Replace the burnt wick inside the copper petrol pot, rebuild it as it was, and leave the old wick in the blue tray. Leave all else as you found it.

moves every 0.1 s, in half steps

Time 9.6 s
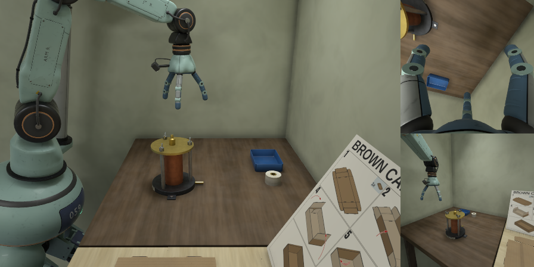C520 R484568510500600500514500599142t500418647i571541647m429541647e410481471

hold
R500496500
R500486500e498488500
R500474500e498474502
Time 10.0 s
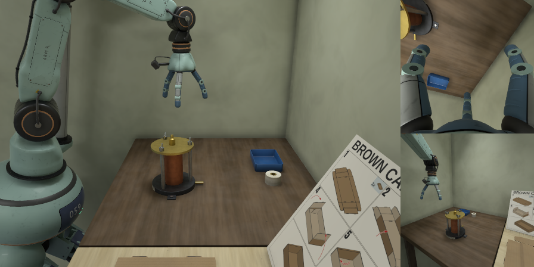C520 R484567510500600500514500599142t500418647i571541647m429541647e409481471

R500464500e498464502
R500456500e498462502
R500452500e498460502
R502454500e498460502
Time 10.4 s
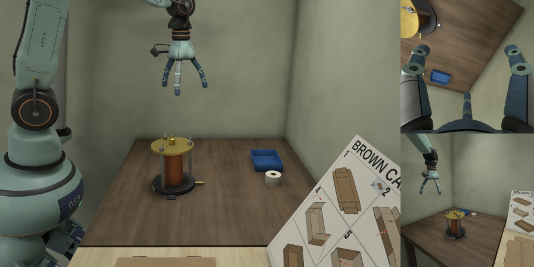C520 R484556510500600500514500599142t500418647i571541647m429541647e409472472

R502458500e500460502
R502458500e500460502
R500462500e500460502
R500462500e500458500
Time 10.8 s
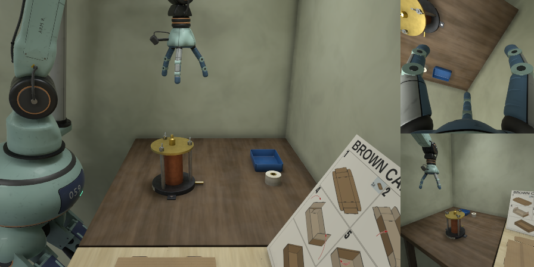C520 R484547510500600500514500599142t500418647i571541647m429541647e409464472

R500460500e500456500
R502456500e498456500
R502456500500500498500e498456500
R502460500e500456502
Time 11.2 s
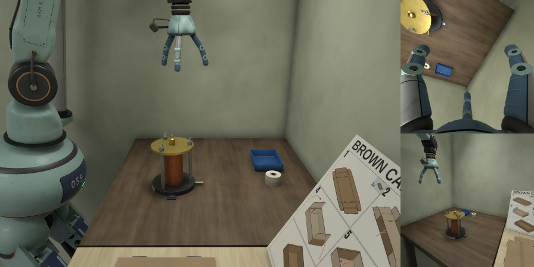C520 R484537510501600500514500599142t500418647i571541647m429541647e408454472

R500460500e502454502
R500462500e502452502
R500464500e502452504
R500470500e504452504
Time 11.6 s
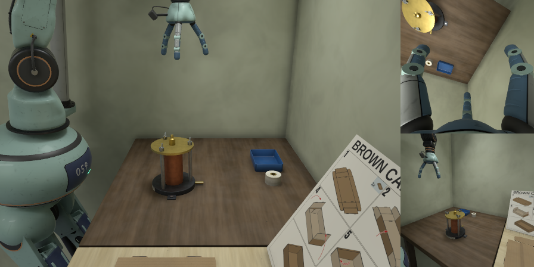C520 R484529510501600500514500599142t500418647i571541647m429541647e409444473

R498482500500500502500e505458506
R498494500
hold
R494502500
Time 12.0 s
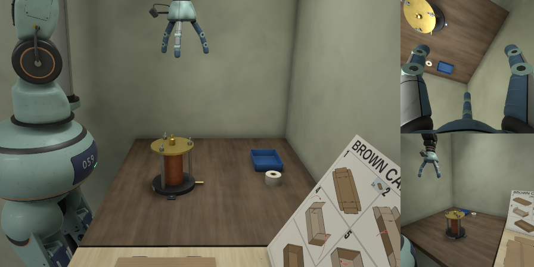C520 R484528510500600500514500599142t500418647i571541647m429541647e410438474

hold
hold
R503498468500526500500
R497498434500556502500
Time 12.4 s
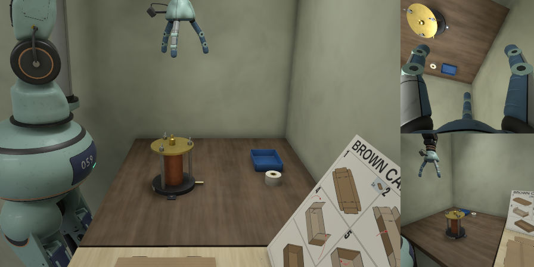C520 R484528508500600500522500598142t500418647i571541647m429541647e408438472

R493498411500584500500
R492498401500602500500
R494498399500610500500
R494500401498612500500
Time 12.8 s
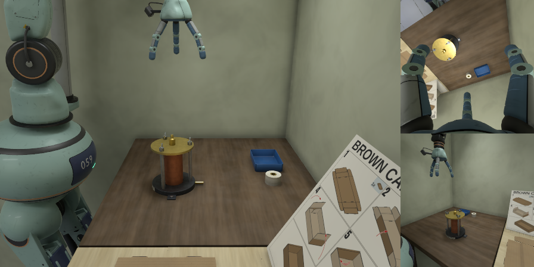C520 R482528487500600501582499558142t500418647i571541647m429541647e402437468

R492500401498612502500
R492498401498614502500
R493500415498610500500
R495508431498610500500
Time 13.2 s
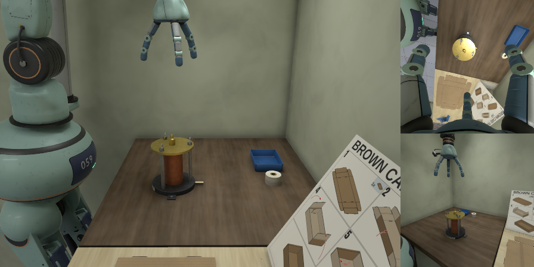C520 R480528464500600501594500466142t500418647i571541647m429541647e398436466

R498536450498612502500
R499568468498614502500
R499588482498614500500
R501598490498614500500
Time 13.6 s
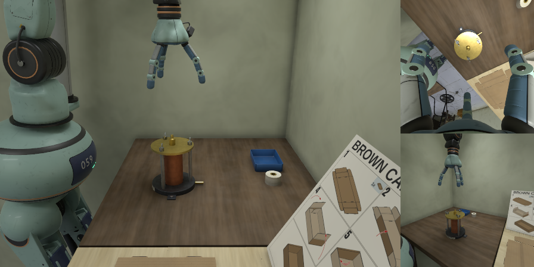C520 R479541458499600501545501411142t500418647i571541647m429541647e403437465

R500600494498614500500
R500596498498608500500
R498582500498588498500
R498566500500564498500
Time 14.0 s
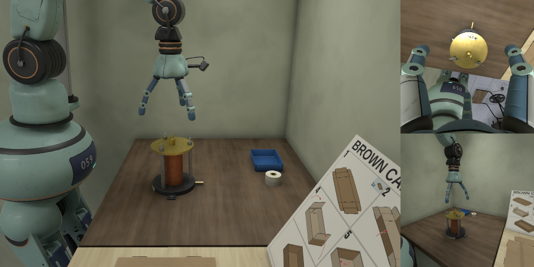C520 R479564457499600500463500407142t500418647i571541647m429541647e416440464

R500538500500536498500
hold
hold
R498498500
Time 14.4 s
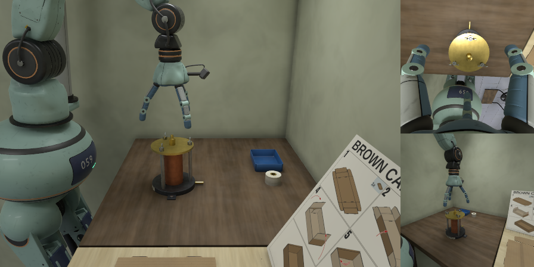C520 R479567457500600500454500411142t500418647i571541647m429541647e419441463

hold
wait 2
Rt500505500i493496501m507496501
Rt500521506i478487506m522487506
Rt500541507i473484506m527484506
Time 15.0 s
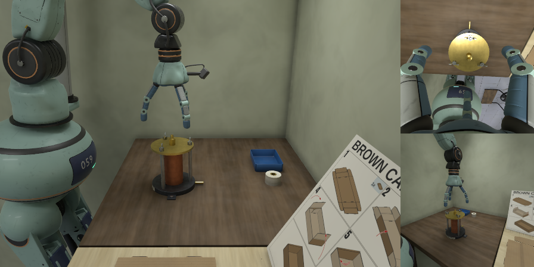C520 R479567457500600500455500411131t500425648i563536649m437536649e419441463

Rt500541504i473484503m527484503
Rt500532500i473484499m527484499
Rt500520496i474485496m526485496
Rt500515495i479488495m521488495
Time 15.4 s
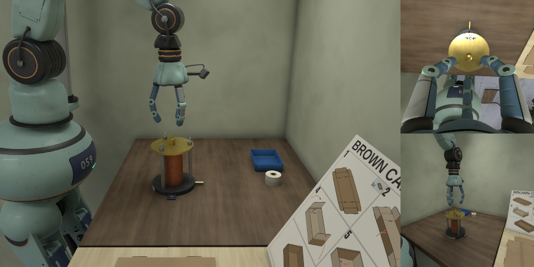C520 R479567457500600500455500411057t500467653i533519652m467519652e419441463

Rt500511495
hold
Ri498499499m502499499
hold
hold
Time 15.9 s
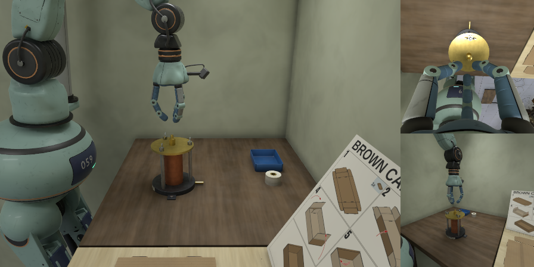C520 R479567457500600500455500411023t500481647i517509647m483509647e419441463

R524500498500502500500t500505498i494497497m506497497
R548504496500504500500t500517492i480489488m520489488
R557520495500506500500t500507497i491495496m509495496
R551538494500508500500t500516491i481489487m519489487
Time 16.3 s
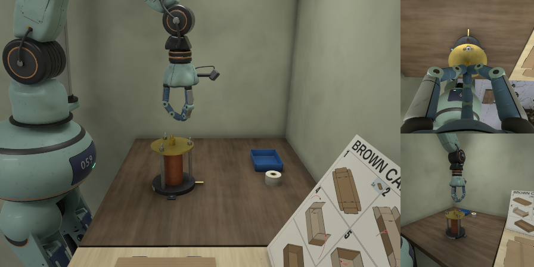C520 R487568456500600500452500412000t500491643i506503641m494503641e426444463

R530544496500508500500t500496502i504503503m496503503
R512540499500506500500
R504524500t500493504i507505505m493505505
hold
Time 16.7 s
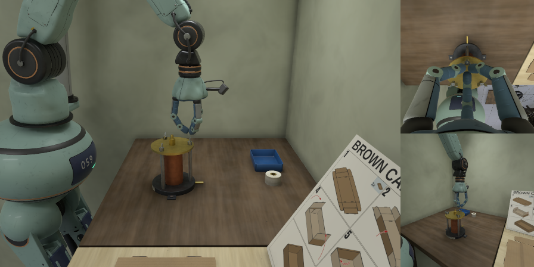C520 R491577455499600500448500414008t500487645i510506644m490506644e435449462

hold
R498500500
hold
hold
hold
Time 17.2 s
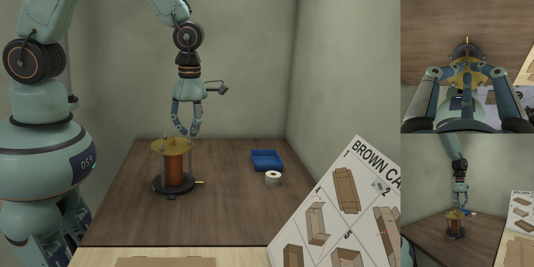C520 R491577455499600500448500414014t500485647i513507646m487507646e435449462

R498518500500494500500
R496534500500490500500
R498536500
R500526500500490498500
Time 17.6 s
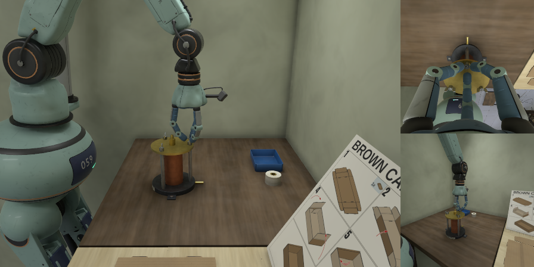C520 R491581455499600500452500412014t500485647i513507646m487507646e438451461

R498516500500450500500
R498504500500406500500
R498502500500384500500
R496500500500380500500t500501500
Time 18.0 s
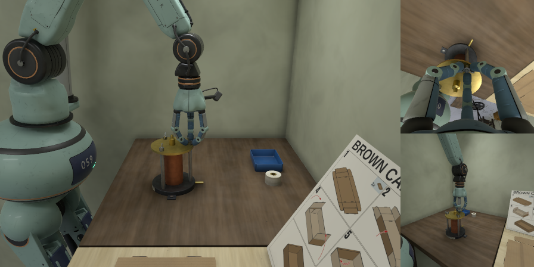C520 R491584455500600500498500400015t500484647i513507646m487508646e439452461

R496500500500382500500
R498500500500382500500
R498500498500380500500
R498500498500380500500
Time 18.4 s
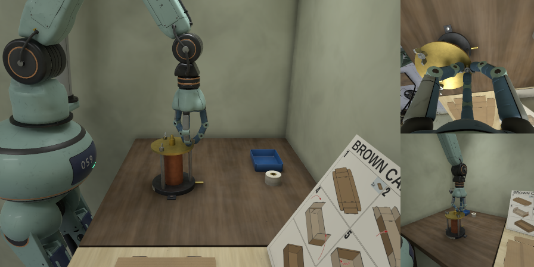C520 R491584456500600500583500445015t500485647i514508647m487508646e439451461

R500500498500380500500
R500500498500382500500
R500500498500380500500
R500500498500380500500
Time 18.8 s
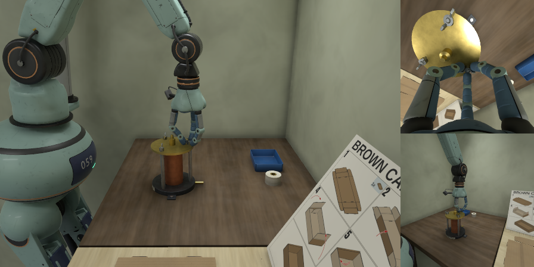C520 R491584455500600500598500520015t500485647i514508647m487508647e439451461

R502500498500382500500
R502500500500382500500
R502500500500382500500
R502500500500382500500
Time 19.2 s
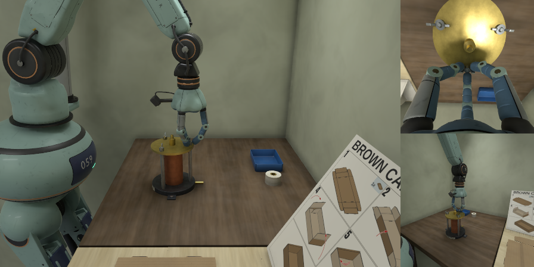C520 R491584455500600500545500589015t500485647i513508647m487508647e439451461

R500500500500382500500
R500500500500382500500
R502502500500382500500
R502502500500384500500
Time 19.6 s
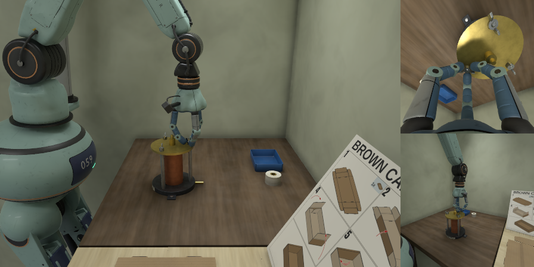C520 R491584455500600500449500586015t500484647i513508647m487508647e439452461

R500500502500382500500
R500496502500390500500
R500480500500430500500
R500464500500484500500t500501499
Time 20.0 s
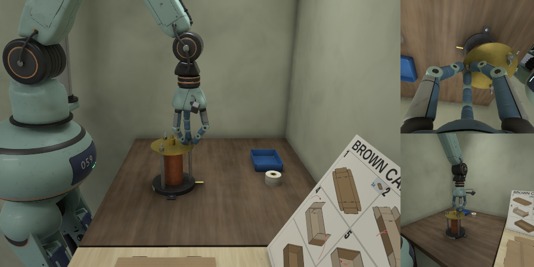C520 R491582455500600500404500529015t500484647i513508647m487508647e438451461

R498472502500542500500
R500492502500588500500
R500500500500608500500
R500500498500612500500
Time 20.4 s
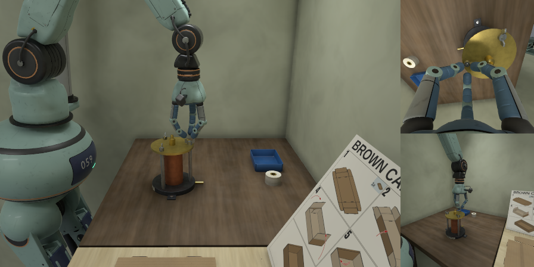C520 R491579455500600500432500574015t500485646i513508647m487508647e435449462

R500500500500612500500
R500502500500610500500
R500502500500612500500
R500500500500612500500
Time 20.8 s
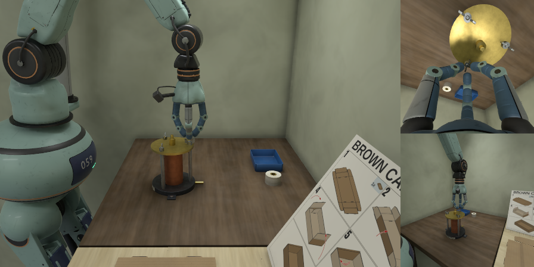C520 R491579455500600500511500599015t500485646i513508647m487508647e435449462

R500500500500612500500
R500500500500610500500
R500500500500610500500
R500500500500612500500
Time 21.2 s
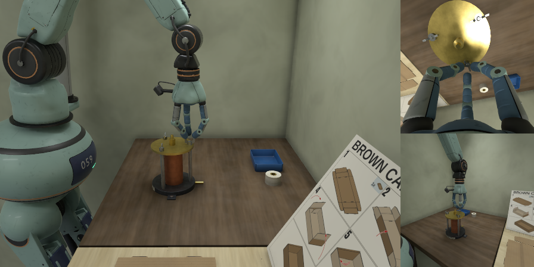C520 R491579455500600500576500565015t500485646i513508647m487508647e435449462

R500500500500610500500
R500500500500612500500
R500500500500612500500
R500500500500612500500
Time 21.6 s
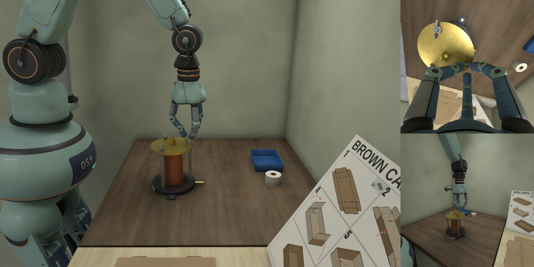C520 R491579455500600500597500476015t500485646i513508647m487508647e435449462

R500500500500612500500
R500500500500614500500
R500500500500612500500
R500500500500602500500
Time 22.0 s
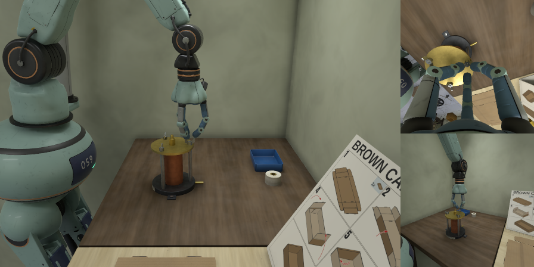C520 R491579455500600500546500411015t500485646i513508647m487508647e436449462

R500500500500564500500
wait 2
R500500500500500500500
hold
R500502500
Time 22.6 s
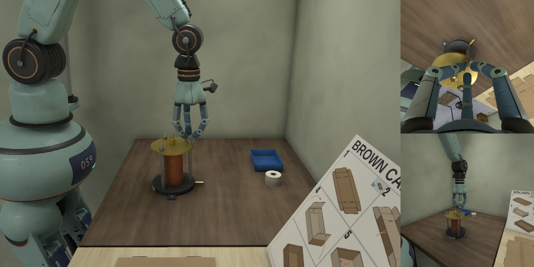C520 R491579455500600500519500402015t500485646i513508647m487508647e436449462

R500512500500504500500
R500522502500508500500
R500524502500508500500
R500520500500494500500
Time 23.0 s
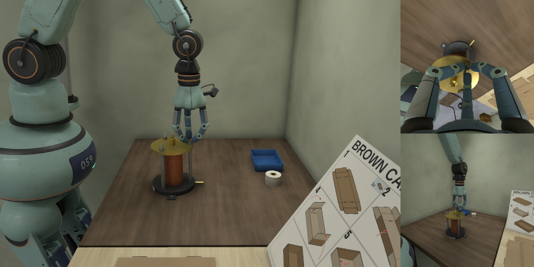C520 R491582455499600500515500401015t500485646i513509647m487508647e438451461

R500512500500450500500
R500504500500406498500i501499500
R500502502500388500500i501498500
R500500502500382500500i502497500
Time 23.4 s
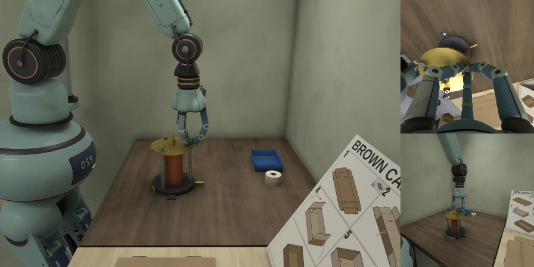C520 R491584455500600500568500426015t500485646i512510647m487508647e439451461

R500500502502382500500i502496500
R500500500500382500500
R500500500500382500500i502496500
R498500502500382500500i502496500
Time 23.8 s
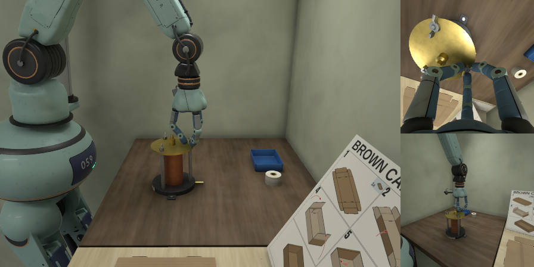C520 R491584455500600500600500506015t500485646i513509647m487508647e439451461

R498500500500382500500i502495500
R498500500500382500500
R498500500500380500500
R498500500500382500500i502496500
